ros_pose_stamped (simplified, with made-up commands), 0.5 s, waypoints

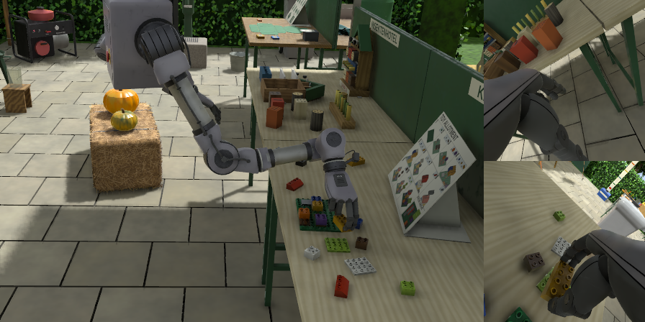R 497 -510 73, 0 -1 -100, -4 -100 1, 57, tips 14 12 124, 24 84 125, 5 84 125, -12 42 56, -28 39 51. L 344 484 25, 0 0 -100, -100 0 0, 96, tips 15 12 123, 26 -105 124, 5 -106 125, -16 -106 122, -40 -102 103. Base. Camera -201 -1657 819, 29 87 -40, 95 -30 4
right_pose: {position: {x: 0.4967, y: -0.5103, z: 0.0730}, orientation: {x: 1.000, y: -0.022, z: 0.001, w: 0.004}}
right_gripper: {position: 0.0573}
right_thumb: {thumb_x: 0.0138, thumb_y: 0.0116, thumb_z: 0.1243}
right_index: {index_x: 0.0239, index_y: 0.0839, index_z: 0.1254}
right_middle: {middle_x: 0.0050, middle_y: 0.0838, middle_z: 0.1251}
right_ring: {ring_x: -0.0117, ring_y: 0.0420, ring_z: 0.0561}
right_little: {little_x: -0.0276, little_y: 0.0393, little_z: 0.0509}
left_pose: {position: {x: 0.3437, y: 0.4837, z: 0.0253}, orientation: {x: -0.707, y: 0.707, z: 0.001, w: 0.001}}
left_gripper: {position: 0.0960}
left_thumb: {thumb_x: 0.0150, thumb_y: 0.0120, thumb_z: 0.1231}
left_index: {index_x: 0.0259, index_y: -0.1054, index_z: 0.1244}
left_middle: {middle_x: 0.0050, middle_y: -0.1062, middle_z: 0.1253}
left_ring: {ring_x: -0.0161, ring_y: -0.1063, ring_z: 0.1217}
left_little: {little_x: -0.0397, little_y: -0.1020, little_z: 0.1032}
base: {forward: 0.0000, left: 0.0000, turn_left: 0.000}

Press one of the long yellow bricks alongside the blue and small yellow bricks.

right_pose: {position: {x: 0.5286, y: -0.3881, z: 0.0725}, orientation: {x: 0.994, y: -0.108, z: 0.001, w: -0.001}}
right_gripper: {position: 0.0429}
right_thumb: {thumb_x: 0.0179, thumb_y: 0.0486, thumb_z: 0.1153}
right_index: {index_x: 0.0219, index_y: 0.0644, index_z: 0.1226}
right_middle: {middle_x: 0.0050, middle_y: 0.0651, middle_z: 0.1211}
right_ring: {ring_x: -0.0116, ring_y: 0.0425, ring_z: 0.0560}
right_little: {little_x: -0.0272, little_y: 0.0390, little_z: 0.0517}
left_pose: {position: {x: 0.3437, y: 0.4839, z: 0.0253}, orientation: {x: -0.707, y: 0.707, z: 0.000, w: 0.000}}
base: {forward: 0.0000, left: 0.0001, turn_left: 0.000}
